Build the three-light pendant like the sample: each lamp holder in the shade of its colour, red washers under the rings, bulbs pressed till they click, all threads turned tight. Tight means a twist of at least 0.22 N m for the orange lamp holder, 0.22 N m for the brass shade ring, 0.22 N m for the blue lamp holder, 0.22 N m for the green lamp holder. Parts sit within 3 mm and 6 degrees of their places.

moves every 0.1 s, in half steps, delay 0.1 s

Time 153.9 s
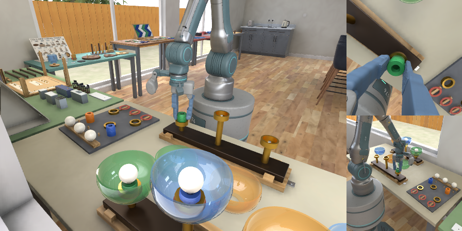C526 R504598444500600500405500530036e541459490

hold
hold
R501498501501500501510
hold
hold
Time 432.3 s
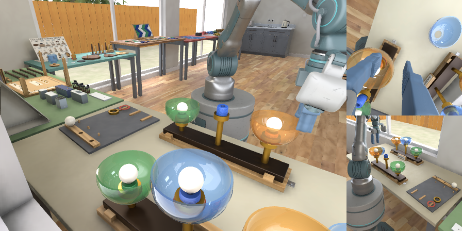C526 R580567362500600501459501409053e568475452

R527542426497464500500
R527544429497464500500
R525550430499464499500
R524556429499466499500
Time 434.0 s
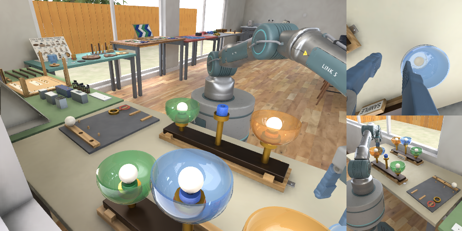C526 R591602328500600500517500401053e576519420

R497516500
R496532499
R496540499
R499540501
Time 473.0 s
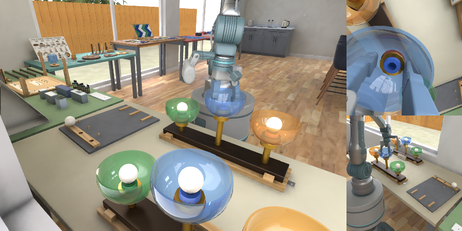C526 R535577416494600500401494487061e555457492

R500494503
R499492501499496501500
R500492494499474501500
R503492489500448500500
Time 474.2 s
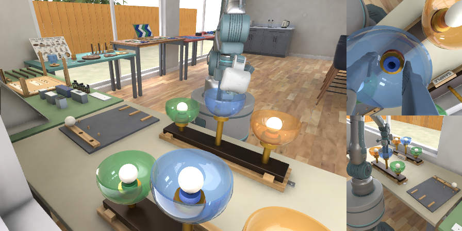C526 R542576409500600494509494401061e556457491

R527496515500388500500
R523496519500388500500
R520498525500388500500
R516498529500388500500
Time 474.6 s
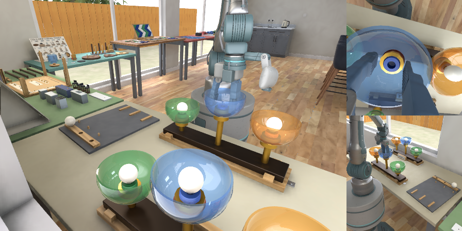C526 R548576412504600496581494441061e556456492

R509498531500388500500
R502498532501388499500
R495498531503388500500
R489498529501388501500
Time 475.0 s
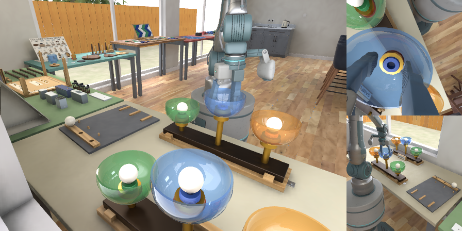C526 R549576419507600501597493522061e557456495

R485498527500388503500
R481498523500388500500
R476500519501390501500
R475502512501392501500
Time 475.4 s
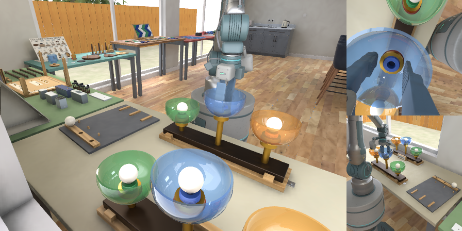C526 R545576424503600505548494588061e557456496

R479504505501410501500
R483504500499432501500
R492500500499464501500
R497498500
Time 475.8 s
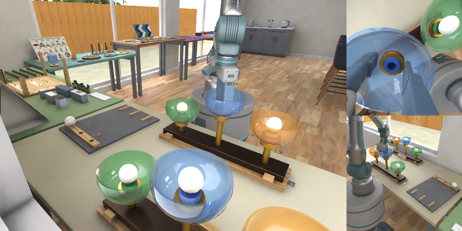C526 R541577424500600506489494599061e556456495

R500498500500498500500
R501498501500500500500
R501498501500502500484
hold
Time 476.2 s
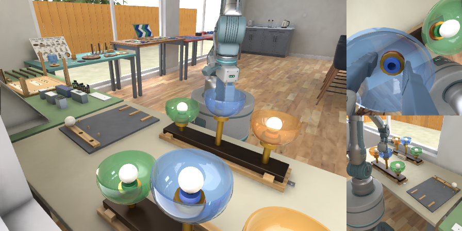C526 R541577424499600507487493599061e556456495

hold
hold
R501498501499504501500
R507498501500526500500
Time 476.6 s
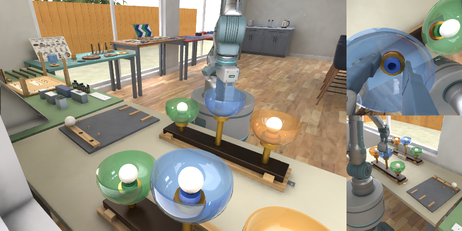C526 R541577424499600506488494599054e556456495

R513498501500552500500
R520498497499580499500
R524498492499602499500
R524498487499612499500
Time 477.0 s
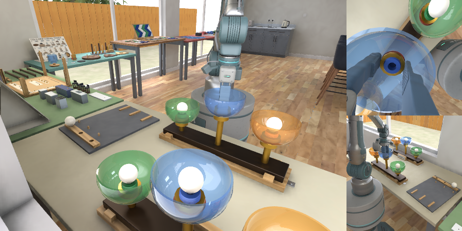C526 R544577424502600506534493594054e556456495

R521498484499612499500
R517498480499612499500
R511498477497612497500
R507498476496612499500
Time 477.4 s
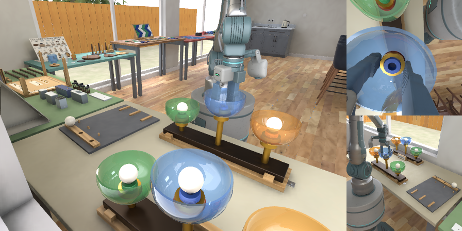C526 R548577420505600504593494537054e557456493

R499498475497612500500
R495498476499612499500
R488498478497612500500
R485498480497612500500
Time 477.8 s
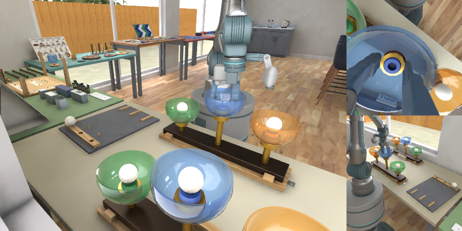C526 R548577414505600498589494454054e556457492

R481498485497612500500
R477498489497612500500
R474498495497612500500
R475498501497612500500
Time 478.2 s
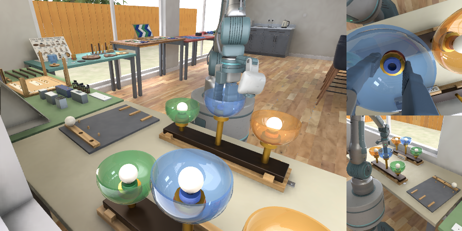C526 R544577410502600495524495403054e556457490

R475498506497612500500
R476498510499612501500
R479498516499612501500
R482498522499612501500
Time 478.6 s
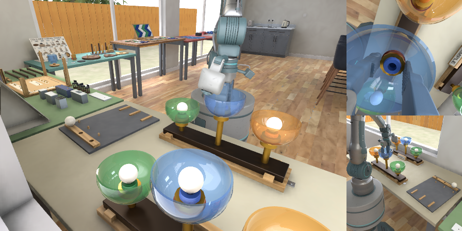C526 R538577411497600495443494418054e555457490

R486498523499608501500
R493498521500590503500
R498498517501568501500
R500498511501538501500
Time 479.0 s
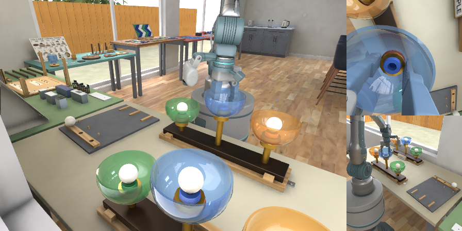C526 R535577415494600498403494477054e555457491

hold
hold
R501498501499498501510
R501498501499498501507
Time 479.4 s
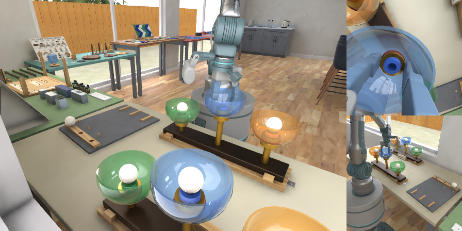C526 R535577416494600499401494488054e555457492

hold
hold
R503496503
R502494504500500500500
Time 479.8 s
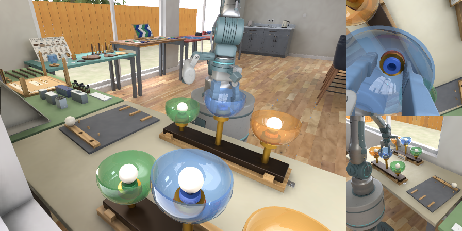C526 R535577416494600499401493487061e555457492

R500492503500496500500
R501490496500474500500
R501492487500448500500
R507494481500420500500
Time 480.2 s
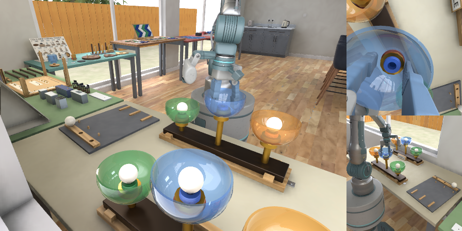C526 R535576415494600498404494474061e555456492

R514496480499398501500
R521498481499390501500
R525498485500388500500
R527498490500388500500
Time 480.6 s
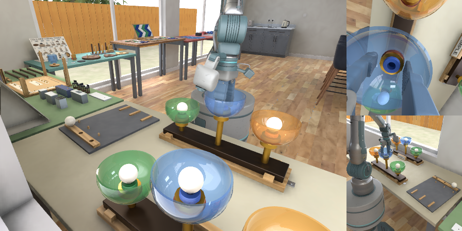C526 R538576410496600495448493415061e555457491

R528498497500388500500
R530498504500388500500
R530498509500388500500
R527496515499388499500
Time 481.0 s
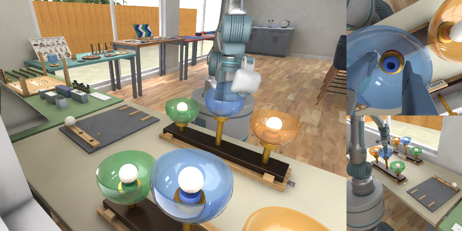C526 R544576410501600494529494405061e556457490

R524496521499388499500
R519498526500388500500
R515498528501388501500
R508498530500388500500
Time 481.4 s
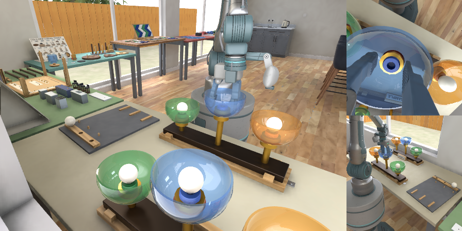C526 R549576414506600497591494459061e557456492

R503498531500388500500
R496498533501388501500
R491498530501388501500
R485498527501388501500
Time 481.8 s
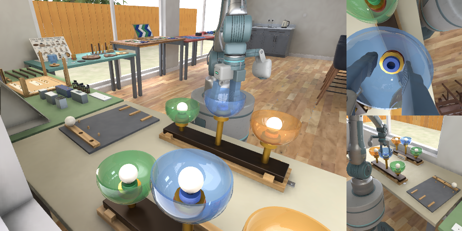C526 R549576420506600502591494542061e557456495

R481498523501390501500
R476500519501390501500
R475502512501392501500
R479504505500408500500
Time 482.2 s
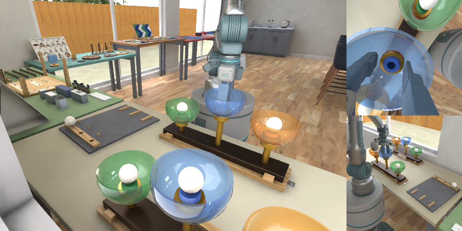C526 R544576424502600506530494595061e557456496

R484502499500432500500
R490500499500464503500
hold
R500498500499500501500
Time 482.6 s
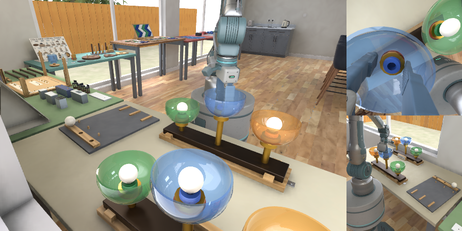C526 R541577424499600507488493599061e556456495

hold
R501498501500502500484
hold
hold
hold
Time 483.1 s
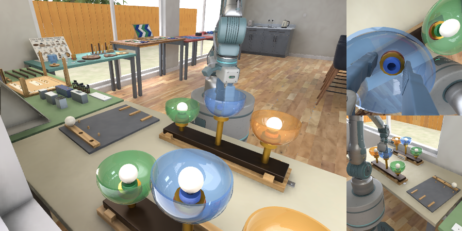C526 R541577424499600507488493599057e556456494

hold
R501498501
R501498501499504499500
R507498501499526499500
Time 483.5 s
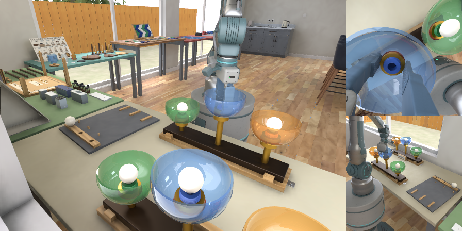C526 R541577424499600507488493599054e556456494

R514498500499552501500
R520498497499580501500
R524498492499602499500
R524498487497612497500
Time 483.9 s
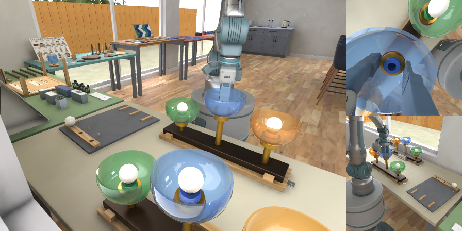C526 R544577424501600507534493594054e556456494

R521498484497612497500
R517498480497612497500
R511498477497612500500
R507498476497612500500
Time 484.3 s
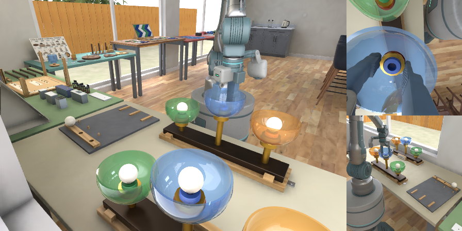C526 R548577419506600503593493536054e556456493

R501498476497612500500
R495498476497612500500
R490498479497612500500
R485498480497612500500
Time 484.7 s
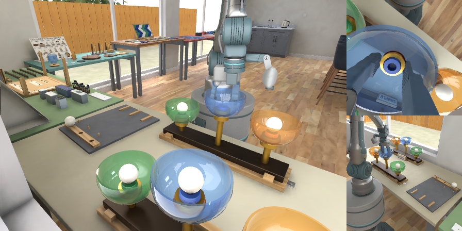C526 R548578414506600498588494454054e556457491

R481498485497612500500
R479498491497612500500
R476498496497612500500
R475498501497612500500
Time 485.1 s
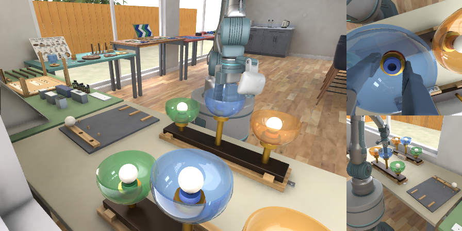C526 R543578410502600494524494403054e556457490

R477498506497606500500
R483498509497580500500
R490498507499554501500
R493498507499540501500
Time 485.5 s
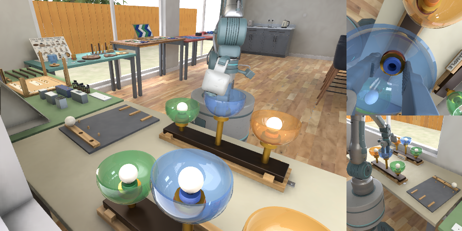C526 R539578411498600495457494410054e555457490

R496498507499536501500
R496498507499536501500
R495498509499542501500
R492498514499570501500
